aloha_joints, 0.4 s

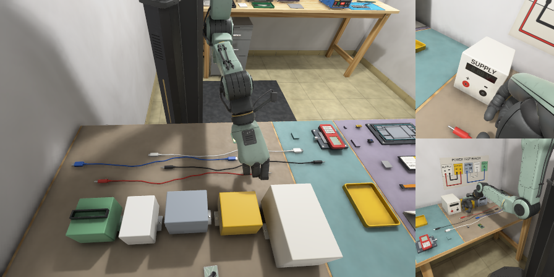R joints 51 -9 104 12 -58 2, 422 -309 50, 19 15 -97, 62 -78 0, 11, tips 22 35 128, 24 77 131, 8 52 89, -13 48 80. Torso joints 729. Base. Camera 453 -673 564, -33 56 -76, 84 54 3
[0.888, -0.153, 1.820, 0.216, -1.005, 0.040, 0.09, 0.022, 0.035, 0.128, 0.024, 0.077, 0.131, 0.008, 0.052, 0.089, -0.013, 0.048, 0.080, 0.729, 0.000, 0.000, 0.000]

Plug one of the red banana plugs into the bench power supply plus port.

[0.879, -0.156, 1.809, 0.197, -0.983, 0.071, 0.10, 0.023, 0.035, 0.128, 0.024, 0.077, 0.131, 0.009, 0.053, 0.089, -0.013, 0.048, 0.080, 0.729, 0.000, 0.000, 0.000]
